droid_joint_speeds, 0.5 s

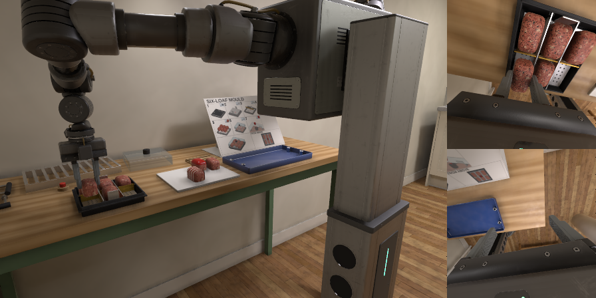R joints -29 127 23 115 -65 24 137, 428 -467 1163, 0 0 -100, 0 -100 0, 110. L joints 104 76 -125 98 -68 0 -72, 396 576 960, -1 0 -100, -5 -100 0, 35. Torso joints 837. Base. Camera -410 699 1237, 77 -58 -25, -60 -80 -2

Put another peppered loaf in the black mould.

[0.01, 0.00, 0.00, 0.00, -0.01, 0.01, 0.00, 0.00, -0.23, -0.03, 0.08, -0.07, 0.13, -0.04, -0.03, 0.68, -0.006, 0.000, 0.000, 0.000]
